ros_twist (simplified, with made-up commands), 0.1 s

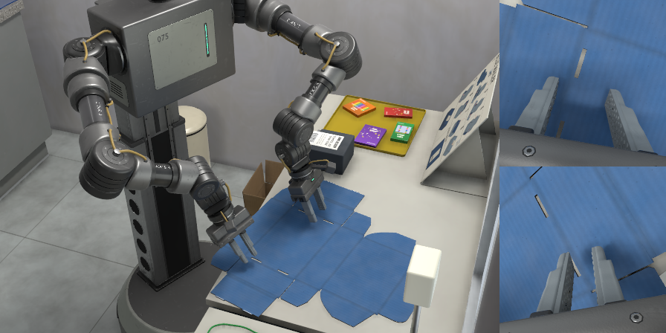R 526 -140 40, 43 20 -88, -8 -96 -26, 20. L 526 117 32, 33 12 -93, 31 -95 -1, 49. Base. Camera 1508 -932 1252, -62 51 -59, 66 75 -4

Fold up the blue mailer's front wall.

right_twist: {linear: {x: -0.222, y: 0.054, z: 0.018}, angular: {x: 1.16, y: 0.29, z: -0.59}}
right_gripper: {position: 0.038}
left_twist: {linear: {x: 0.052, y: -0.111, z: -0.022}, angular: {x: -0.09, y: 0.32, z: -0.24}}
left_gripper: {position: 0.070}
cmd_vel: {linear: {x: -0.002, y: 0.000}, angular: {z: 0.01}}
